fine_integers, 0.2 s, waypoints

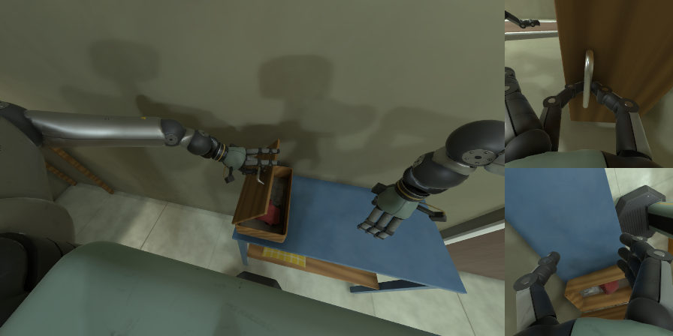R 417 -299 225, 0 0 -100, -94 34 0, 91, tips 0 -55 145, 23 54 147, 0 54 147, -23 54 147. L 496 77 241, 19 -79 -59, -1 60 -80, 3, tips 0 11 145, 23 -102 129, 0 -10 147, -23 -103 129. Base. Camera 128 18 726, 60 14 -78, 23 -97 0
41660,-29886,22482,-18091,25640,12,9129,0,-5546,14497,2303,5360,14688,0,5353,14711,-2303,5367,14687,49551,7708,24054,-1415,26607,-13347,280,0,1095,14485,2303,-10235,12924,0,-956,14679,-2303,-10258,12916,0,0,0

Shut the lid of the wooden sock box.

41663,-29899,22478,-18088,25635,9,9199,0,-5521,14476,2303,5320,14679,0,5389,14708,-2303,5340,14682,49571,5000,22623,-1225,27621,-11040,270,0,1099,14509,2303,-10232,12954,0,-914,14633,-2303,-10284,12952,-3,7,2
